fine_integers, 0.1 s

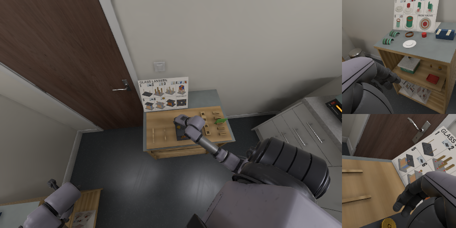R 379 -320 1027, 0 0 -100, 100 -1 0, 42, tips 15 18 124, 23 75 125, 5 75 125, -11 40 66, -27 38 59. L 479 360 1159, 34 0 -94, 19 -98 7, 96, tips 15 12 123, 26 -105 124, 5 -106 125, -16 -106 122, -40 -102 103. Base. Camera 204 -46 1822, 32 -34 -88, -73 -69 0
37865,-32016,102657,22297,22125,77,4227,1481,1804,12408,2304,7522,12513,500,7540,12484,-1127,3972,6595,-2706,3766,5929,47931,36000,115944,30457,3178,5355,9600,1504,1199,12308,2592,-10543,12444,500,-10619,12530,-1612,-10639,12166,-3973,-10204,10317,0,0,0

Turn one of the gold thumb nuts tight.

37002,-34775,103142,18578,25328,68,4223,1471,1815,12408,2317,7528,12491,500,7576,12468,-1140,3971,6605,-2746,3815,5882,47923,35958,115928,30459,3182,5357,9600,1500,1195,12310,2592,-10540,12445,500,-10616,12531,-1612,-10642,12165,-3972,-10202,10318,-12,14,2
